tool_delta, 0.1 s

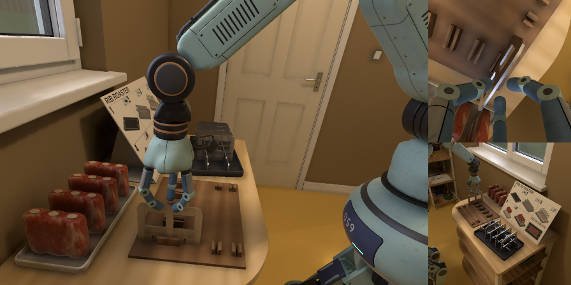R -63 309 383, 0 100 0, -4 0 -100, 23, tips 0 -20 146, 17 10 147, -16 10 146. Base. Camera 435, 4 40 92, 99 -10 0

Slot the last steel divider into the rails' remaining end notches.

R500499514500500500492t500504500i496497500m503498500
